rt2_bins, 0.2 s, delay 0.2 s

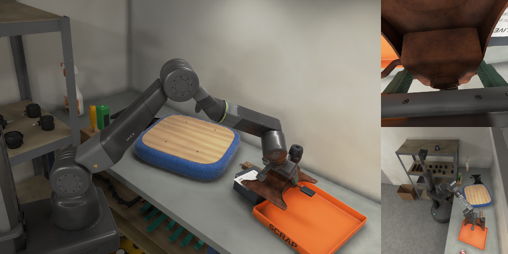R 772 -196 1042, 58 17 -80, -28 96 1, 94. Base. Camera -21 -822 1711, 45 76 -47, 88 -46 9

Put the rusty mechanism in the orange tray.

0 137 99 122 128 127 120 60 128 128 128
